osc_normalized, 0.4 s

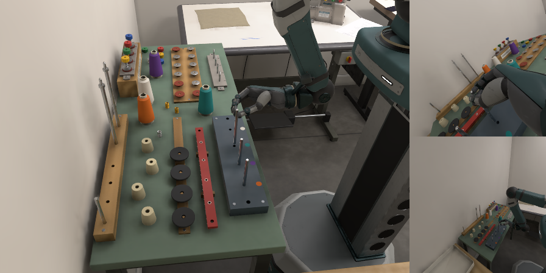R 479 14 982, 80 56 -22, 57 -82 0, 3, tips 16 38 124, 21 56 123, 5 54 121. Base. Camera 669 683 1513, -11 -74 -67, -99 14 0

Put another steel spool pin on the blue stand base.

[-0.004, -0.002, -0.011, 0.000, 0.000, 0.000, 1.00, 0.000, 0.000, 0.000, 0.000, 0.000, 0.000, 0.000, 0.000, 0.000, 0.000, 0.000, 0.000]
